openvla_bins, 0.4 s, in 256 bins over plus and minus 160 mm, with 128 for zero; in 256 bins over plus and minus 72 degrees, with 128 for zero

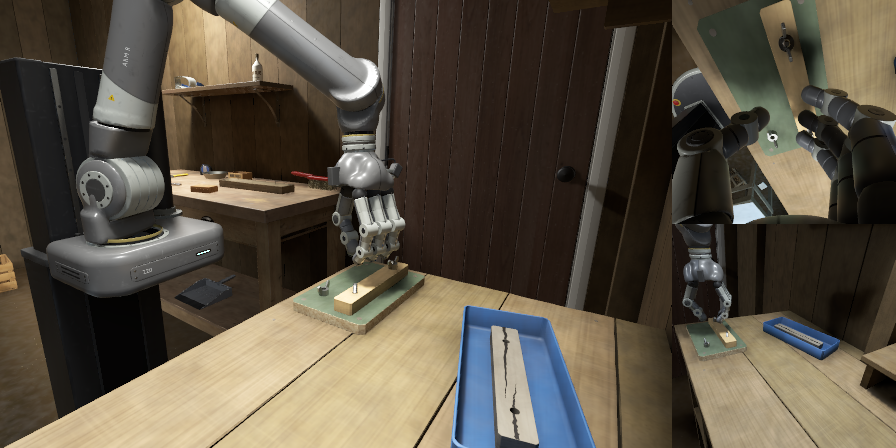R 49 44 687, 4 98 18, 56 13 -82, 33, tips 0 -29 175, 30 27 178, 0 27 178, -30 27 178. Camera 310, 1 -97 -25

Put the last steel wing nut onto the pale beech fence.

76 138 98 126 97 118 55 128 128 128 128 128 128 128 128 128 128 128 128
